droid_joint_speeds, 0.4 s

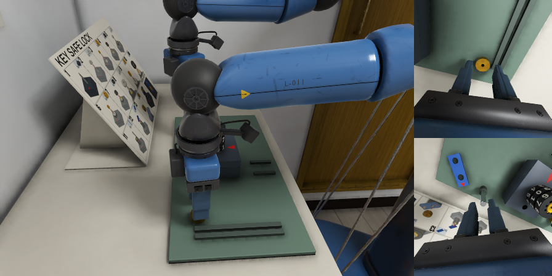R joints -11 26 67 0 -93 -26, 582 -115 125, 0 0 -100, -61 79 0, 22. L joints -7 23 59 0 -82 14, 562 153 55, 0 0 -100, -11 99 0, 39. Torso joints 815. Base. Camera 576 501 426, -7 -83 -55, -100 7 1

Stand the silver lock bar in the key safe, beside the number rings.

[0.00, 0.01, -0.17, 0.00, 0.16, 0.00, 0.77, 0.00, 0.00, 0.00, 0.00, 0.00, 0.00, 0.59, 0.000, 0.000, 0.000, 0.000]
